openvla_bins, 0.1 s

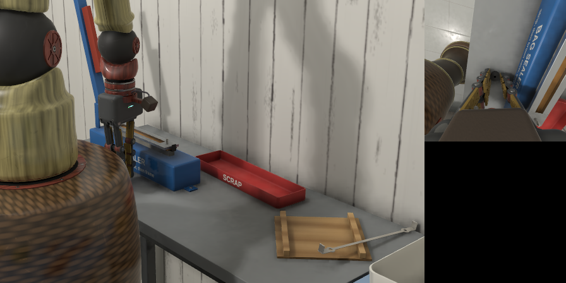R -193 64 1478, -1 94 33, 55 -27 79, 24. Camera 576, 0 -94 -33

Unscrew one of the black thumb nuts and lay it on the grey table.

128 128 128 128 128 128 71
